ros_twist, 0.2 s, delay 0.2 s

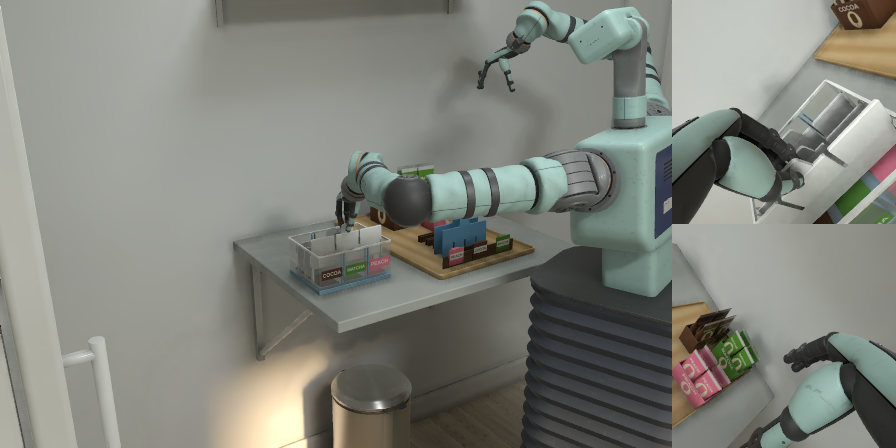R 479 -264 415, 0 0 -100, 100 -7 0, 81, tips 13 -10 103, 18 89 104, 3 90 105. L 576 258 144, 9 -2 -100, -92 37 -9, 0, tips 12 -32 104, 20 -45 105, 5 -45 105. Base. Camera -437 1459 701, 62 -71 -33, -76 -65 -2

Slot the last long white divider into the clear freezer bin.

right_twist: {linear: {x: 0.000, y: 0.000, z: 0.000}, angular: {x: 0.00, y: 0.00, z: 0.00}}
right_gripper: {position: 0.081}
right_thumb: {thumb_x: 0.000, thumb_y: 0.000, thumb_z: 0.000}
right_index: {index_x: 0.000, index_y: 0.000, index_z: 0.000}
right_middle: {middle_x: 0.000, middle_y: 0.000, middle_z: 0.000}
left_twist: {linear: {x: -0.004, y: -0.002, z: -0.043}, angular: {x: 0.00, y: 0.00, z: 0.00}}
left_gripper: {position: 0.000}
left_thumb: {thumb_x: -0.001, thumb_y: 0.021, thumb_z: 0.010}
left_index: {index_x: 0.003, index_y: -0.010, index_z: 0.005}
left_middle: {middle_x: 0.001, middle_y: -0.014, middle_z: 0.009}
cmd_vel: {linear: {x: 0.000, y: 0.000}, angular: {z: 0.00}}
